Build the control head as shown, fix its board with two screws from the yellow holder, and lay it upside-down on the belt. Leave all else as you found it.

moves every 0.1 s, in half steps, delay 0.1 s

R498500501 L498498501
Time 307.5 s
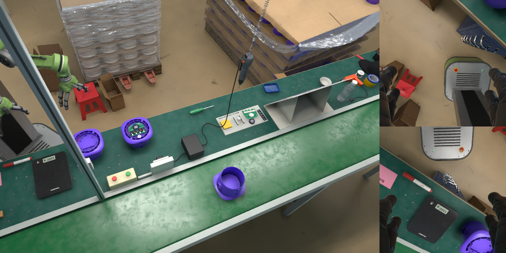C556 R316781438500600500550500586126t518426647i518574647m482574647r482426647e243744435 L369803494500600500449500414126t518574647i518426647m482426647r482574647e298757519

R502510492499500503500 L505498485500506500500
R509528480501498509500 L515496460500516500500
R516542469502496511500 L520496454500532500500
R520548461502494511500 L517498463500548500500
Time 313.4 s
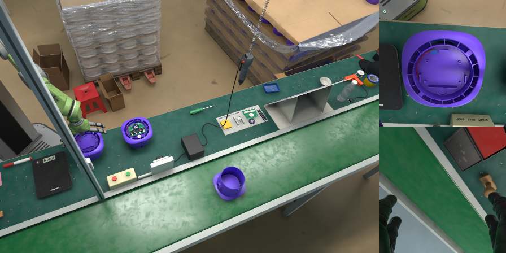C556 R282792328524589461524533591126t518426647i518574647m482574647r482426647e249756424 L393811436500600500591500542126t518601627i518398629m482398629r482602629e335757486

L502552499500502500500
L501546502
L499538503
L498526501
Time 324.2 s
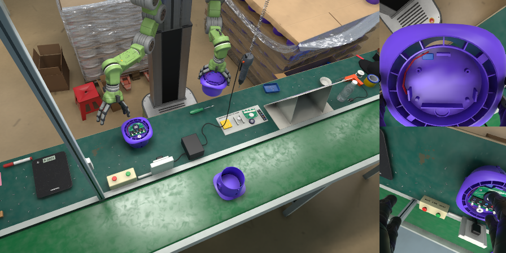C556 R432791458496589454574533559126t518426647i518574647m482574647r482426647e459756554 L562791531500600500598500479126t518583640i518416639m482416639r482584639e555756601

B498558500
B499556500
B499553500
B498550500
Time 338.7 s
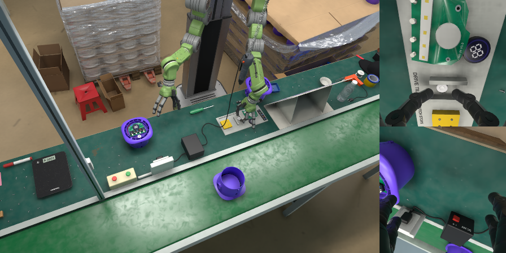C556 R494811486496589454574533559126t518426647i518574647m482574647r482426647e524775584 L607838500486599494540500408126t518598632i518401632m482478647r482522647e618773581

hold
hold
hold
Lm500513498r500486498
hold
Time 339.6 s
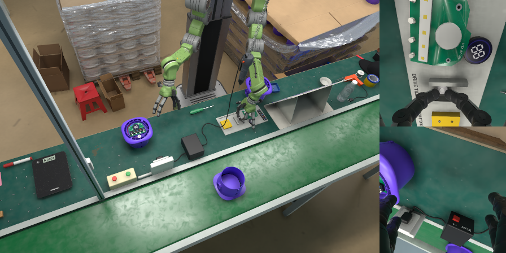C556 R494811486496589454574533559126t518426647i518574647m482574647r482426647e524775584 L607839500486599494540500408126t518598632i518401632m482488646r482511646e618774581

Lr500483493
Lt500501499r500481491
Lt500501499
hold
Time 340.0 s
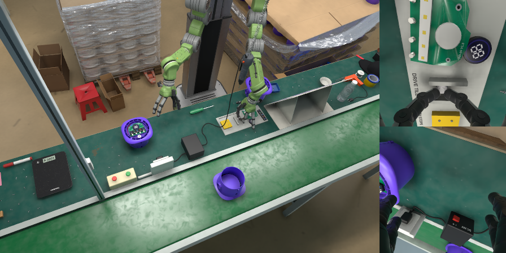C556 R494811486496589454574533559126t518426647i518574647m482574647r482426647e524775584 L607838500486599494540500408126t518600631i518401632m482488648r482510647e618774581

hold
L500470504
L502436506
L505408508500494500500
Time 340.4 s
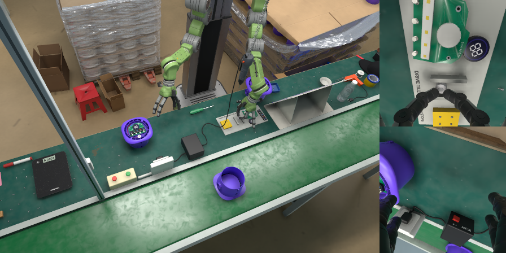C556 R494811486496589455574533559126t518426647i518574647m482574647r482426647e524775584 L607832500486599493540500408126t518600631i518401632m482487649r482508646e618773582

L513400520500484500500
L526410540500466500500
L537430557501448502500
L543448567503440501500
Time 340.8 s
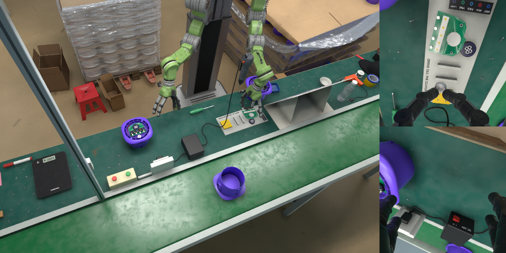C556 R494811486496589455574533559126t518426647i518574647m482574647r482426647e524775584 L612814508488599489561499421126t518600631i518401632m482486649r482507646e620771590

L544460569503438501500
L545472571503438501500
L545480571503438501500
L545486571502438499500
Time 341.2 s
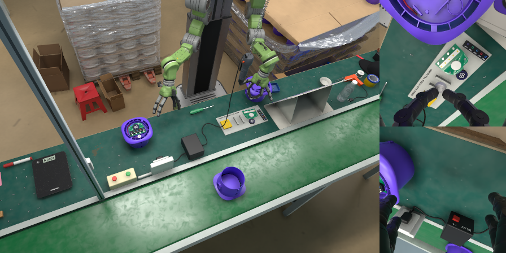C556 R494811486496589454574533559126t518426647i518574647m482574647r482426647e524775584 L620807521492599485587500451126t518600631i518401632m482486649r482507646e621771601

L545494571502438499500
L545500571503438501500
L542506566503442501500
L537516557502450499500
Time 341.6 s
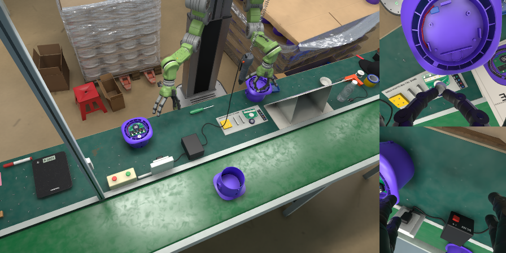C556 R494811487496589454574533559126t518426647i518574647m482574647r482426647e524775584 L631807537500599484600500500126t518600631i518401632m482486649r482507646e622771619

L529528546502462499500
L517536527500478500500
L506536510
L501522502
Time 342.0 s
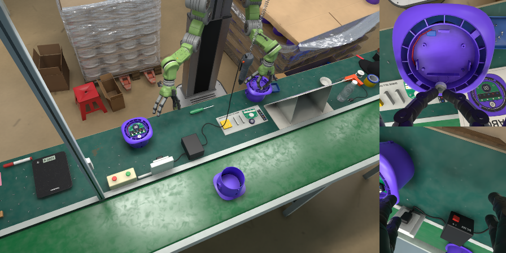C556 R494811487496589454574533559126t518426647i518574647m482574647r482426647e524775584 L635814543503599484598500519126t518600631i518401632m482486649r482507646e621774625

hold
L499500503
hold
hold
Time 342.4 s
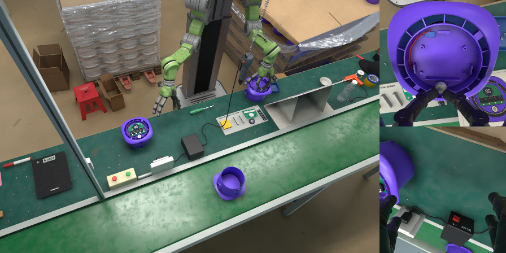C556 R494811486496589454574533559126t518426647i518574647m482574647r482426647e524775584 L635815543503599484598500518126t518600631i518401632m482486649r482507646e621775626

hold
hold
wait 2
L503500501499500506500
L506502501498500511500
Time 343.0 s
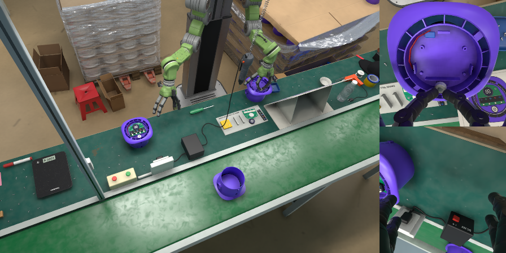C556 R494811486496589454574533559126t518426647i518574647m482574647r482426647e524775584 L635815543503599484598500518126t518600631i518401632m482486649r482507646e621775626

L507504500498500515500
L508504502498500515500
L506506501498500511500
L504508502497500507500
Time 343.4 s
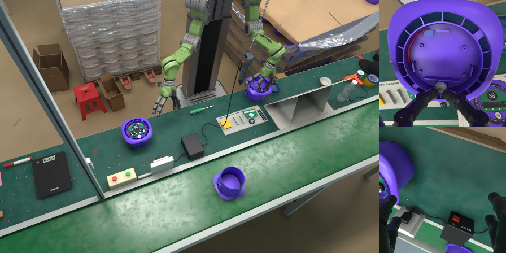C556 R494811486496589454574533559126t518426647i518574647m482574647r482426647e524775584 L637816542492598483598511518126t518600631i518401632m482486649r482507646e622774625

L501508502
L499506503
L499506503
L500508500
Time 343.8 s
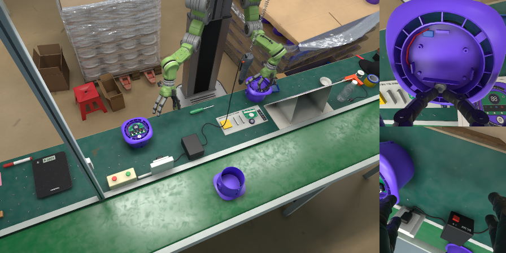C556 R494811487496589454574533559126t518426647i518574647m482574647r482426647e524775584 L637818542490598482597513518126t518600631i518401632m482486649r482507646e622775625

L500512500
L498514501
L498516501
L498520501r500496498
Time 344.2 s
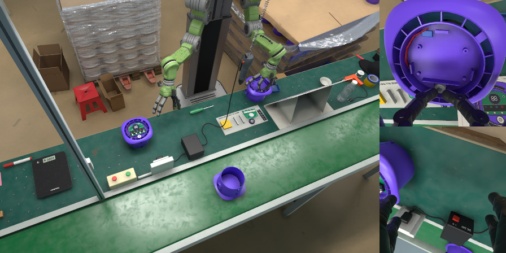C556 R494811487496589454574533559126t518426647i518574647m482574647r482426647e524775584 L637818542490598481597513518126t518600631i518401632m482486649r482507645e622776626

L498522501r500493497
L498524501r500491496
Lr500487494
Lr500484493
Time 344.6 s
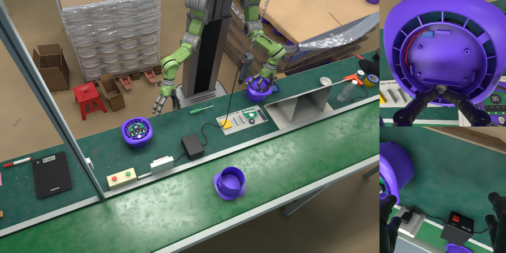C556 R494811487496589454574533559126t518426647i518574647m482574647r482426647e524775584 L636818542490597480597513518126t518600631i518401632m482487648r482509645e622776626

L501516502r500485494
L502510503
L501504502
L499498503
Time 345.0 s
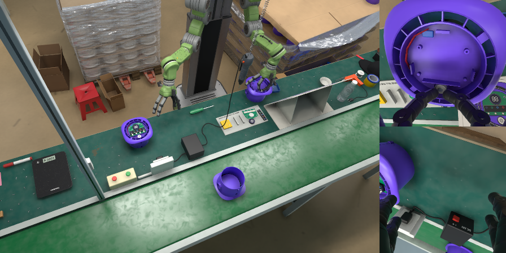C556 R494811487496589454574533559126t518426647i518574647m482574647r482426647e524775584 L637818542490598481597513518126t518600631i518401632m482486648r482508645e622776626

L499498503
Lr500495498
Lr500491496
Lr500488494
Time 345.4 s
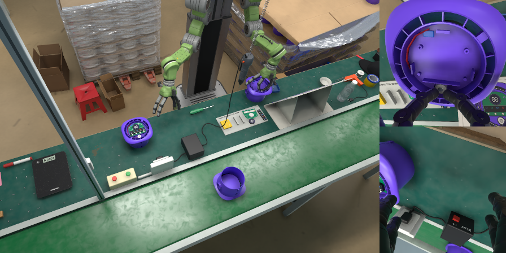C556 R494811486496589454574533559126t518426647i518574647m482574647r482426647e524775584 L636818542490598482597513518126t518600631i518401632m482487648r482509646e622775625

Lm500493500r500500497
Lm500489500r500507498
Lm500490499r500509498
Lm500488499r500511501
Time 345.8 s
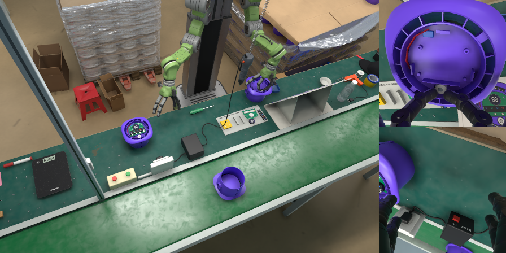C556 R494811486496589454574533559126t518426647i518574647m482574647r482426647e524775584 L637818542490598482597513518126t518600631i518401632m482481648r482512644e622775625

Lm500489500r500511503
Lm500498501r500508504
Lm500505501r500503503
Lt500499501r500497503
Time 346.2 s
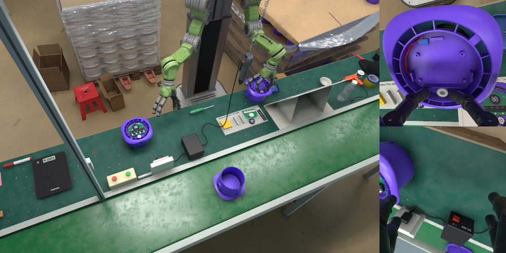C556 R494811486496589454574533559126t518426647i518574647m482574647r482426647e524775584 L636818542490598482597513518126t518600631i518401632m482475648r482519646e622775625

Lm500506500r500493502
Lr500491501
L501500502t500499500r500492499
Lt500499500r500498498
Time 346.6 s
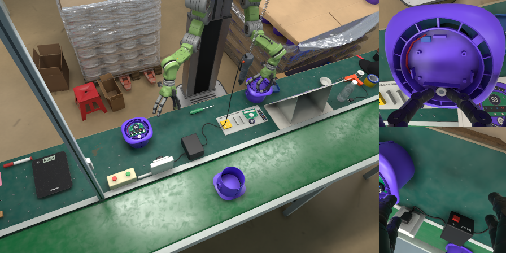C556 R494811486496589454574533559126t518426647i518574647m482574647r482426647e524775584 L637818542490598482597513518126t518599632i518401632m482480648r482512648e622775625

Lr500504498
L499494503t500483511i500528515m500485498r500530500
Re500498500 L498470501t500467515i500533515m500484487r500533500e502496492
L497448495503500501500t500464513i500533512m500489483
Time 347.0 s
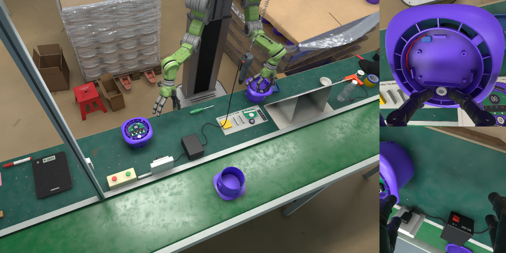C556 R494811486496589454574533559126t518426647i518574647m482574647r482426647e524775584 L637817542490598482597513518126t518590638i518413640m482475647r482523647e622775625

L486446466512498500500t500474506i500520504m500497486r500514499
L472456437521496499500t500497501i500513501m500498494
L463474417527494497500i500512500m500501498
L459490410528494496500i500511500
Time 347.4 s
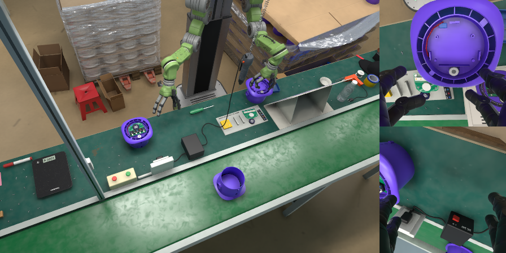C556 R494811487496589454574533559126t518426647i518574647m482574647r482426647e524775584 L631807531492600496597509523106t518565647i518443647m482468632r482543647e624765607

L459500410528496496500i500511500m500502499
L460510414527496497500i500511497
L466536432519496497500i500511493
L477564453513496499500i500512488
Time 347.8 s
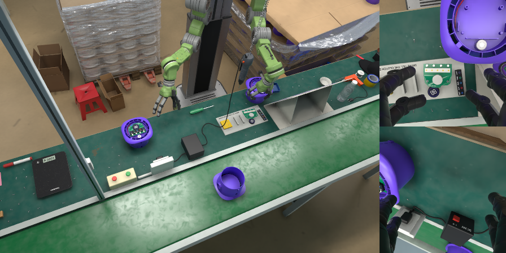C556 R494811486496589454574533559126t518426647i518574647m482574647r482426647e525775584 L622810513495598517596501527094t518567647i518457644m482470631r482544647e622754580

L489580479i500512486
L498582497t500481501i500507502m500507498r500489499
L502576503497500499500t500464499i500521500m500520491r500467492
L502564503t500488499i500502496m500499500r500497493
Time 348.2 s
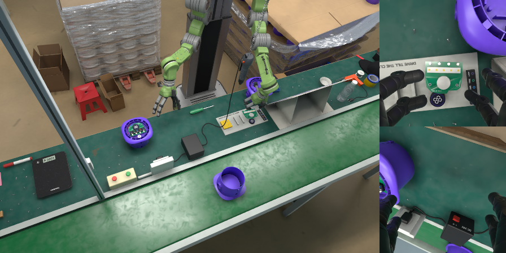C556 R494811486496589454574533559126t518426647i518574647m482574647r482426647e525775584 L621827510495598520596500528064t518550648i518470639m482477628r482533645e622759574

L502552503t500496499i500497494r500501487
L502542503t500500495i500491494r500507489
L502524503t500494495i500497498r500504494
Lt500501500r500499496
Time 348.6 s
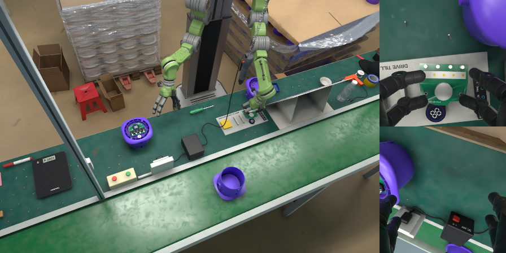C556 R494811486496589455574533559126t518426647i518574647m482574647r482426647e524775584 L621836510495598520596500528056t518541644i518469631m482471630r482531632e622762574

Lt500506503r500499498
Lt500500499
Lt500500498
Lt500509501
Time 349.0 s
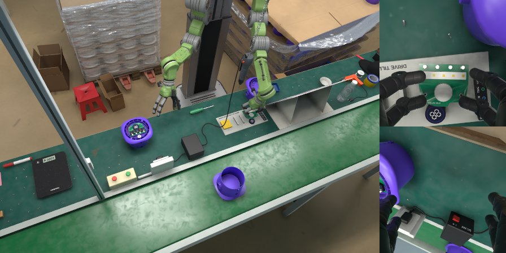C556 R494811486496589454574533559126t518426647i518574647m482574647r482426647e525775584 L621836510495598519596500528056t518543644i518471631m482471630r482530630e622763574

Lt500507503
L501498502t500498502
Lt500505500
Lt500506500
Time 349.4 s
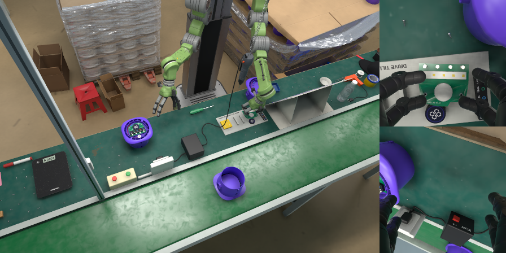C556 R494811486496589454574533559126t518426647i518574647m482574647r482426647e524775584 L621836510495598519596500528061t518548646i518471631m482471630r482530630e622763574

Lt500508500
hold
Lt500502500
Lt500503501i500503499m500503499r500497499
Lt500493504i500517493m500516494r500484494
Lt500475503i500527485m500527486r500473486
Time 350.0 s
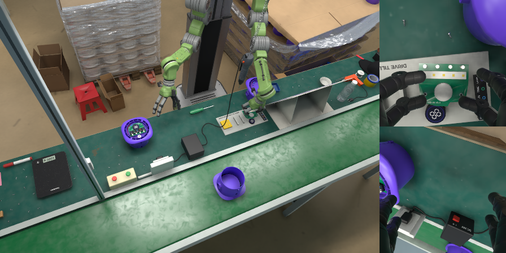C556 R494811486496589454574533559126t518426647i518574647m482574647r482426647e524775584 L621836510495598519596500528069t518557647i518472630m482472630r482529630e622763574

Lt500465499i500529482m500529483r500470483
Lt500471495i500517490m500518490r500481490
Lt500530497i500476512m500477511r500523511
Lt500535499r500523511
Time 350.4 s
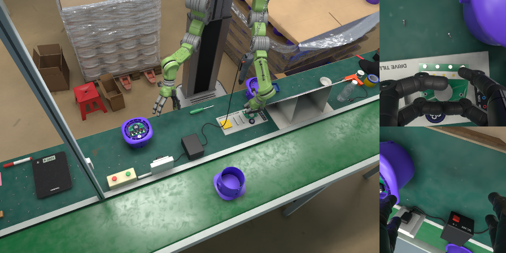C556 R494811486496589454574533559126t518426647i518574647m482574647r482426647e524775584 L621836510495598519596500528007t518523647i518500615m482493620r482507620e622763574

Lt500527499
Lt500506498i500488503
hold
hold
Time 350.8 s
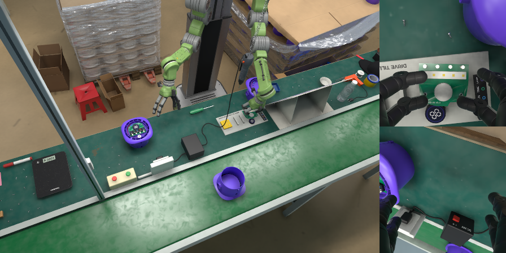C556 R494811486496589454574533559126t518426647i518574647m482574647r482426647e525775584 L621836510495598519596500528069t518557647i518472630m482472630r482528630e622763574

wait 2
Lt500500502i500508497m500508497r500492497
Lt500485504i500521491m500521491r500479491
Lt500468501i500531482m500530483r500470482
Lt500466498i500525485m500525486r500475485
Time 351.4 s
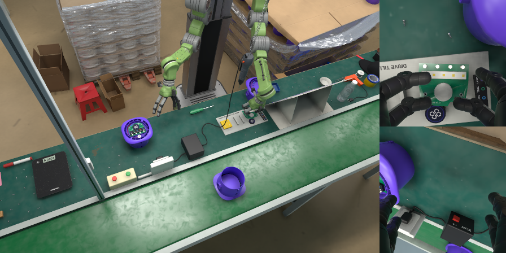C556 R494811486496589454574533559126t518426647i518574647m482574647r482426647e525775584 L621836510495598519596500528040t518544650i518488623m482488622r482512623e622763574

Lt500475495i500512495m500513495r500488495
Lt500537498i500473514m500477512r500523512
Lt500538500m500477511
Lt500528498
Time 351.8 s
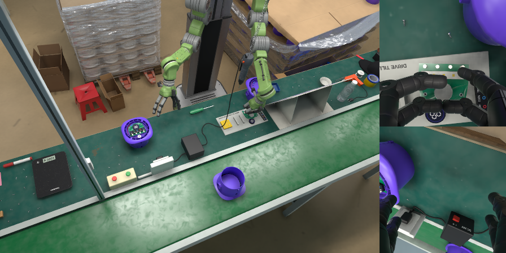C556 R494811486496589454574533559126t518426647i518574647m482574647r482426647e525775584 L621836510495598519596500528055t518553649i518482628m482481629r482519628e622763574

Lt500505497
hold
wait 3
Lt500500503i500508498m500508497r500492497
Lt500485504i500521491m500521490r500479490
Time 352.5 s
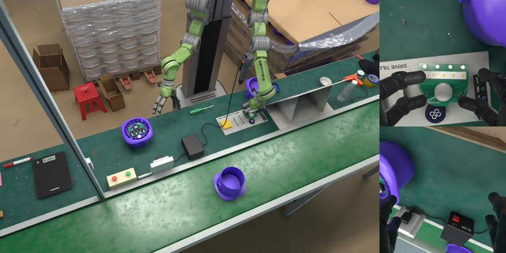C556 R494811486496589454574533559126t518426647i518574647m482574647r482426647e525775584 L621836510495598519596500528071t518558646i518471630m482471631r482529631e622763574

Lt500468501i500530482m500531482r500470482
Lt500465497i500525484m500525485r500475485
Lt500475495i500512495m500512495r500488495
Lt500488496i500500506m500505501r500494502
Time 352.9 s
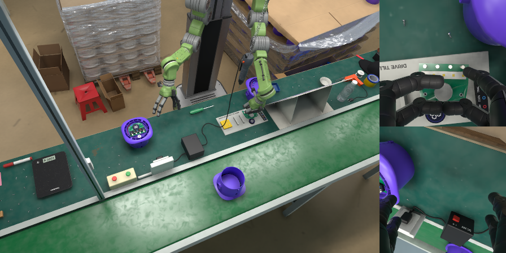C556 R494811486496589454574533559126t518426647i518574647m482574647r482426647e524775584 L621836510495598519596500528011t518526648i518499615m482493619r482507619e622763574

Lt500540500i500470516m500477511r500523511
Lt500538501
Lt500526500r500522507
Lt500507498
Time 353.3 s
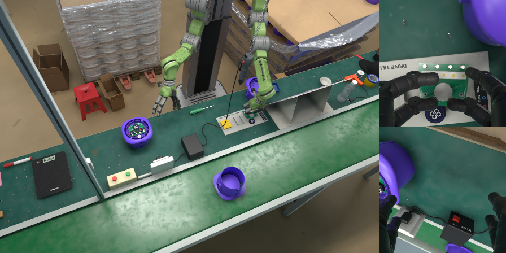C556 R494811486496589454574533559126t518426647i518574647m482574647r482426647e525775584 L621836510495598519596500528062t518555648i518477629m482476630r482524629e622763574

hold
Lt500503500
Lt500502500
hold
Lt500501501i500505498m500506498r500495498
Lt500489504i500519492m500519492r500481492
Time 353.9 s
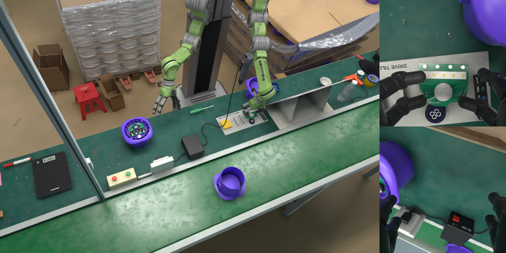C556 R494811486496589454574533559126t518426647i518574647m482574647r482426647e525775584 L621836510495598519596500528071t518558647i518471630m482471631r482529630e622763574

Lt500472502i500529484m500529484r500471484
Lt500465499i500527484m500527484r500473484
Lt500472495i500515493m500515492r500485493
Lt500485495i500502503m500506500r500494501
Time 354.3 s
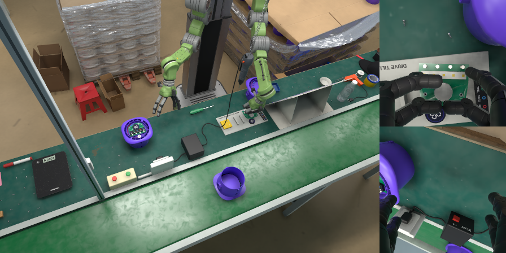C556 R494811486496589454574533559126t518426647i518574647m482574647r482426647e525775584 L621836510495598519596500528022t518534649i518496617m482493619r482507619e622763574

Lt500493496i500496508
Lt500497490i500487514m500495509r500506510
Lt500501488i500483511m500489508r500512509
Lt500506489i500481508m500484507r500517507
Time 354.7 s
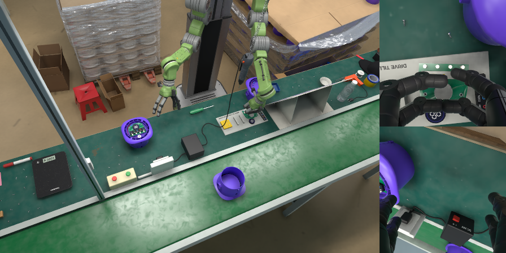C556 R494811486496589454574533559126t518426647i518574647m482574647r482426647e525775584 L621836510495598519596500528008t518517640i518493626m482492626r482508626e622763574

Lt500512493i500481502m500481502r500519502
Lt500510498i500486501m500486501
Lt500507499
Li500496500m500496500r500504500
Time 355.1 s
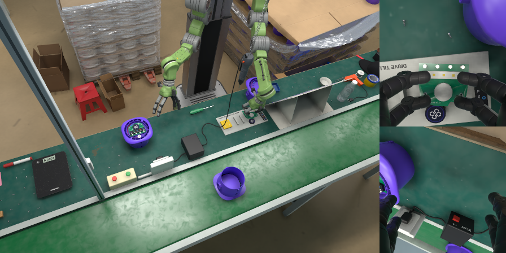C556 R494811486496589454574533559126t518426647i518574647m482574647r482426647e525775584 L621836510495598519596500528039t518528631i518473631m482473631r482527630e622763574

Li500498500m500498500
hold
hold
L502510503
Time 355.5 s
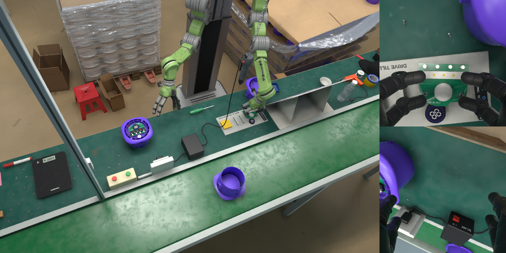C556 R494811486496589454574533559126t518426647i518574647m482574647r482426647e524775584 L621836510495598519596500528044t518530631i518470631m482470631r482530630e622763574

L503522505
L502522503498500501500
L502516503
hold
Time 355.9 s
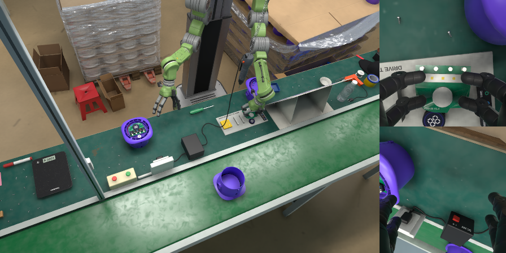C556 R494811486496589454574533559126t518426647i518574647m482574647r482426647e525775584 L621840510494598519596500528044t518530631i518470631m482470631r482530630e622764574

hold
hold
Lt500493500i500506500m500506500r500495500
Lt500487500i500511500m500511500r500489500
Lt500487500i500512500m500512500r500488500
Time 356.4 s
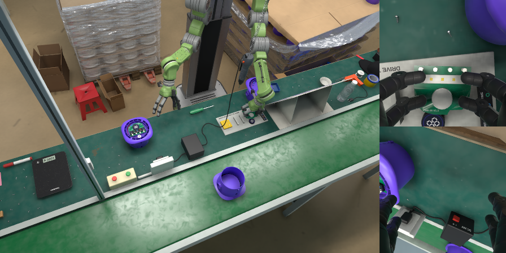C556 R494811486496589454574533559126t518426647i518574647m482574647r482426647e524775584 L621840510494598519596500528038t518527631i518473631m482473631r482528630e622764575

Lt500501499i500501499m500501499r500499499
Lt500500498i500505497m500505497r500495497
L499500503t500497496i500510494m500510494r500490494
Lt500490495i500516492m500516492r500484492
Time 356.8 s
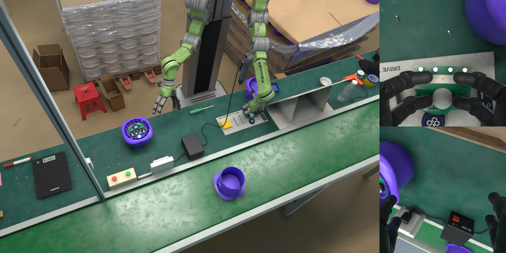C556 R494811486496589454574533559126t518426647i518574647m482574647r482426647e524775584 L621840510494598519596500528024t518521629i518480629m482480629r482520629e622764575

Lt500494498i500509496m500512495r500489496
L501500502t500495500i500506499m500508499r500493499
Lt500496501i500504501m500504501r500496501
Lt500504504i500493506m500493506r500506506
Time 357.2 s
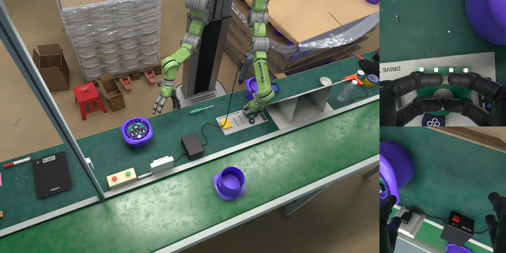C556 R494811486496589454574533559126t518426647i518574647m482574647r482426647e524775584 L621841510494598519596500528004t518512627i518493624m482493625r482508625e622764574

Lt500505504i500491506m500491506r500508506
Lt500505503
Lm500493503r500507503
Lm500494503r500506503
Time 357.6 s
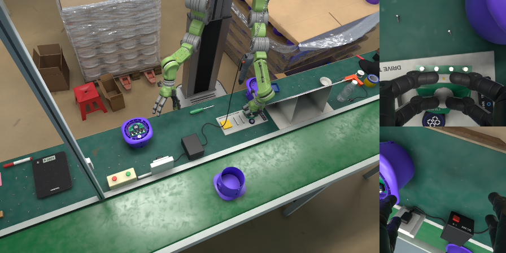C556 R494811487496589454574533559126t518426647i518574647m482574647r482426647e525775584 L621840510494598518596500528014t518516631i518486630m482488629r482512629e622764574

L501500502r500506503
Lm500495503
Lm500495502
Lm500496502r500504502
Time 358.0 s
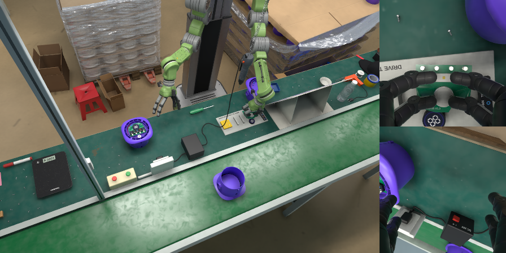C556 R494811486496589454574533559126t518426647i518574647m482574647r482426647e524775584 L621840510494598518596500528016t518516631i518485630m482484630r482516630e622764574

Lt500501500i500498500m500495502r500504502
Lt500506500i500493500m500492501r500510502
Lt500512500i500487500m500490499r500517501
Lt500513501i500487500m500487498r500521500
